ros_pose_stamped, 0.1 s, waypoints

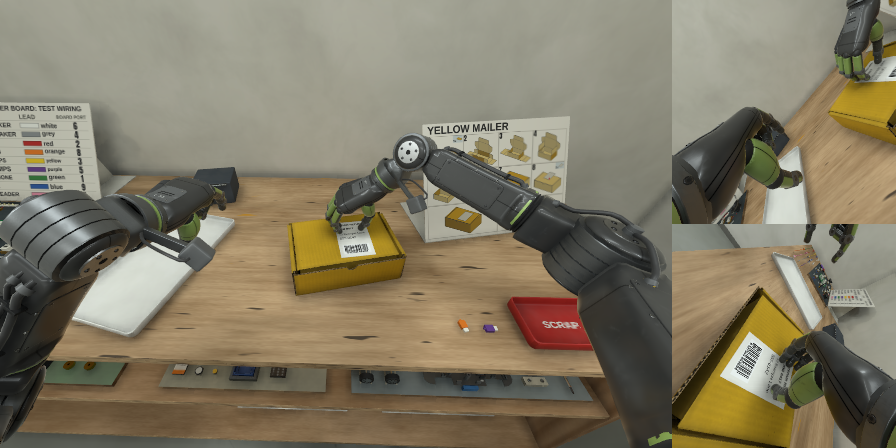R 577 -54 91, 23 3 -97, -6 100 2, 36, tips 14 22 124, 20 73 125, 4 73 125, -13 74 122, -27 76 109. L 471 203 192, 45 8 -89, -86 28 -42, 45, tips 15 -6 125, 15 -88 126, 6 -43 74, -10 -41 65, -22 -39 59. Base. Head -2 39. Camera 108 -2 482, 78 -3 -63, -4 -100 0
right_pose: {position: {x: 0.5770, y: -0.0539, z: 0.0915}, orientation: {x: -0.031, y: 0.993, z: 0.012, w: 0.118}}
right_gripper: {position: 0.0361}
right_thumb: {thumb_x: 0.0142, thumb_y: 0.0221, thumb_z: 0.1241}
right_index: {index_x: 0.0204, index_y: 0.0730, index_z: 0.1248}
right_middle: {middle_x: 0.0040, middle_y: 0.0733, middle_z: 0.1253}
right_ring: {ring_x: -0.0126, ring_y: 0.0741, ring_z: 0.1215}
right_little: {little_x: -0.0274, little_y: 0.0764, little_z: 0.1095}
left_pose: {position: {x: 0.4713, y: 0.2033, z: 0.1917}, orientation: {x: -0.590, y: 0.772, z: -0.109, w: 0.210}}
left_gripper: {position: 0.0450}
left_thumb: {thumb_x: 0.0152, thumb_y: -0.0057, thumb_z: 0.1245}
left_index: {index_x: 0.0150, index_y: -0.0880, index_z: 0.1256}
left_middle: {middle_x: 0.0057, middle_y: -0.0435, middle_z: 0.0739}
left_ring: {ring_x: -0.0098, ring_y: -0.0407, ring_z: 0.0654}
left_little: {little_x: -0.0215, little_y: -0.0395, little_z: 0.0594}
base: {forward: 0.0000, left: 0.0000, turn_left: 0.000}
head: {pan: -0.037, tilt: 0.679}

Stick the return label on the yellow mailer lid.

right_pose: {position: {x: 0.5516, y: -0.0597, z: 0.0874}, orientation: {x: -0.027, y: 0.992, z: 0.014, w: 0.121}}
right_gripper: {position: 0.0355}
right_thumb: {thumb_x: 0.0153, thumb_y: 0.0214, thumb_z: 0.1244}
right_index: {index_x: 0.0213, index_y: 0.0724, index_z: 0.1247}
right_middle: {middle_x: 0.0041, middle_y: 0.0728, middle_z: 0.1254}
right_ring: {ring_x: -0.0126, ring_y: 0.0737, ring_z: 0.1215}
right_little: {little_x: -0.0273, little_y: 0.0766, little_z: 0.1095}
left_pose: {position: {x: 0.4716, y: 0.2034, z: 0.1914}, orientation: {x: -0.590, y: 0.771, z: -0.110, w: 0.211}}
left_gripper: {position: 0.0445}
left_thumb: {thumb_x: 0.0153, thumb_y: -0.0065, thumb_z: 0.1245}
left_index: {index_x: 0.0151, index_y: -0.0869, index_z: 0.1256}
left_ring: {ring_x: -0.0099, ring_y: -0.0407, ring_z: 0.0651}
left_little: {little_x: -0.0215, little_y: -0.0396, little_z: 0.0592}
base: {forward: -0.0004, left: 0.0001, turn_left: 0.001}
head: {pan: -0.019, tilt: 0.679}
